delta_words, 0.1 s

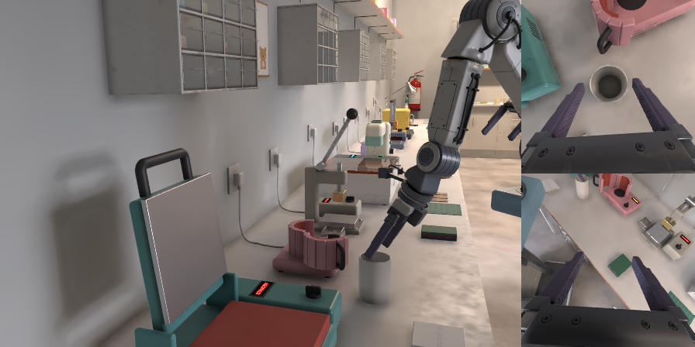R 698 168 1399, -69 68 -26, -42 -9 90, 80. L 259 375 1022, -39 87 31, 62 0 78, 80. Camera 501, 0 19 98, 100 2 0

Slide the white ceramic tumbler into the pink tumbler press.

R right 0 L left 1 down 2 open 1
